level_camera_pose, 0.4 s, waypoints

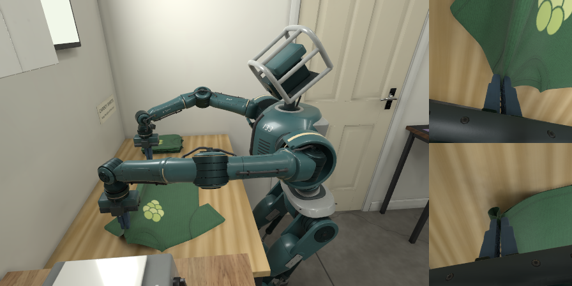R -331 569 1005, 0 100 1, 100 0 7, 4. L -299 569 566, -1 100 1, 100 1 9, 4. Base. Camera 1458, -1 44 90, 100 2 0
R417642501500600501600500507004 L425642392499600501600501509004 B500500500

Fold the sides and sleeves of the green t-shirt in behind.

R417633501500600501600500507000 L425633392499600501600501509001
